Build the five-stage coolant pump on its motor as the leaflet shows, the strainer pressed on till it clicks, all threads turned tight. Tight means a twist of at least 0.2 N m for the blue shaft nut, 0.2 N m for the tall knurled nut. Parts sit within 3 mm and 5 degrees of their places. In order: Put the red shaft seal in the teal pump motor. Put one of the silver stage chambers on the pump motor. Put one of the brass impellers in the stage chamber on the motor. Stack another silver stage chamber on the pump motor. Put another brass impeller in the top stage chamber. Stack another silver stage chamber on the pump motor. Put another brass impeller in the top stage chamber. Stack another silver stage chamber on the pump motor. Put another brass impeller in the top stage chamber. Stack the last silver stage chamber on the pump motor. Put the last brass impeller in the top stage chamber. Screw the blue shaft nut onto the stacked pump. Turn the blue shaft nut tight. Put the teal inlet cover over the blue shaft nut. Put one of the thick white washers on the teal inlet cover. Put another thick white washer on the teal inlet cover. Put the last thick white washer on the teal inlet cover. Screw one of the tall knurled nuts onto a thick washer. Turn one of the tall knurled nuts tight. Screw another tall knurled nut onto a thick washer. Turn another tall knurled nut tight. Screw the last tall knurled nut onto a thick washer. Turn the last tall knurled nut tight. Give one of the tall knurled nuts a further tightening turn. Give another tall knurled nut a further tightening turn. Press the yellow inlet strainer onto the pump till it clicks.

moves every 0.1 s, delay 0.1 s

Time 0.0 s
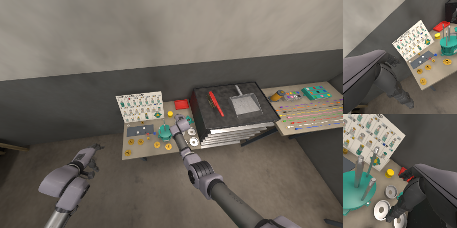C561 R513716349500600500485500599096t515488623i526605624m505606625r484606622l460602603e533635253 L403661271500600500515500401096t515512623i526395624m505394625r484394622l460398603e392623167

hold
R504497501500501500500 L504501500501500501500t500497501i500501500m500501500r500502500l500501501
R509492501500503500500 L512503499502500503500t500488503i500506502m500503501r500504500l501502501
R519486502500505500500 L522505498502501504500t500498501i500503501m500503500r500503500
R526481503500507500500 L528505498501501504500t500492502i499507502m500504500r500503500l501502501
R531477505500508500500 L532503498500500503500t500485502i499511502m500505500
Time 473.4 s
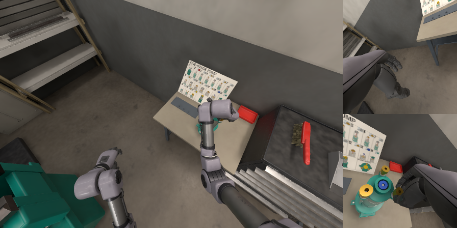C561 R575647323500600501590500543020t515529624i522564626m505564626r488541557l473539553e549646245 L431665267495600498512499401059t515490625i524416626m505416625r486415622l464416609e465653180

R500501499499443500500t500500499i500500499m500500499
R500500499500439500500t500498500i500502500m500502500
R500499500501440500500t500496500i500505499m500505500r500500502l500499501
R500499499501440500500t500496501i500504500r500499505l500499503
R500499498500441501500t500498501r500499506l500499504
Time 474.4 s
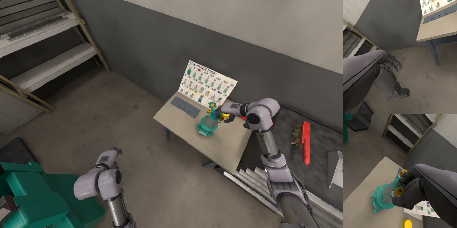C561 R576647322501600500412501547027t515526624i522567625m505568625r489540566l473538559e613631240 L431665267495600498512499401059t515490625i524416626m505416625r486415622l464416609e465653180

R500498500500453502500t500505500i499495500m500496500
R500498500500475501500t500501500i500499500m500501500
R500500500499507500500t501513496i500494498m500495498r500500499l500500499
R500501500499537500500t502527489i499487495m500488495r500500497l500500497
R499501500500554500500t502524491i499489496m500489496
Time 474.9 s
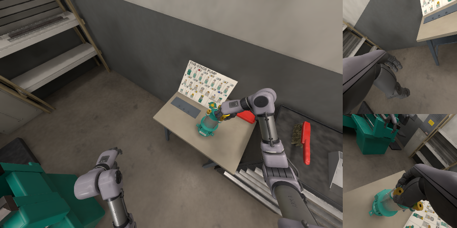C561 R576647322501600499405501530017t515532624i522562625m505565624r489540565l473538558e611630244 L431665267495600498512499401059t515490625i524416626m505416625r486415622l464416609e465653180

R499500500501558500500t502524491i499488496m500489496r500500497l500500498
R499500501501559500500t503527489i499486495m500486495r500500497l500500498
R499500501501561500500t504531486i499484494m500485493l500500498
R500500502500560500500t505535483i499482493m500483492r500500497l500500498
R501500502500561500500t505536482i498481493m500482492l500501498
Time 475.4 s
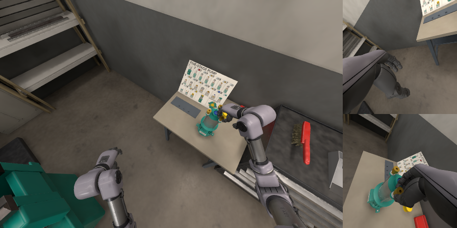C561 R575647322500600500470500595016t515532624i522562625m505564624r489540561l473538555e603640233 L431665267495600498512499401059t515490625i524416626m505416625r486415622l464416609e465653180

R501500502500560499500t505535482m500483492r500501497l500501498
R501500501499561499500t504534483i499483493m500484493l500501498
R501500501498559499500t503532485i499484493m500485493r500501498l500501498
R501500501498560499500t503529487i499485494m500487494r500501499
R501499500499544498500t502528488i499486495r500501499l500501499
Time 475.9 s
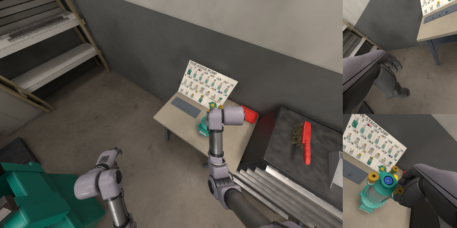C561 R575647323498600500579501562016t516532624i522562625m505564624r488541557l472539551e552647242 L431665267494600498512499401059t515490625i524416626m505416625r486415622l464416609e465653180

R501499499500520498500t502527489i499487495m500488495r500502499
Rt502526489
hold
R501500500500500500500
hold
